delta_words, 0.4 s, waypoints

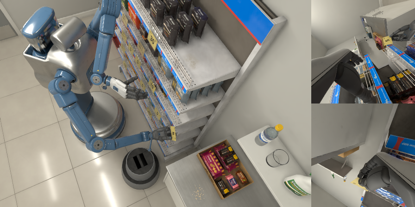R 188 1638 556, 33 -88 -35, 93 23 29, 0, tips 21 57 176, 33 73 178, 8 76 177, -14 61 80, -31 59 72. L -50 1299 789, 91 20 38, -39 5 92, 136, tips 21 16 175, 30 -148 177, 6 -149 178, -18 -150 173, -40 -147 146. Camera 2550, 4 89 46, 100 -4 0

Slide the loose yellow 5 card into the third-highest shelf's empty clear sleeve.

R right 5 up 1 near 12 tipright 1 open 1t503516495i498490496m500493497r500500500l501500500 L right 0
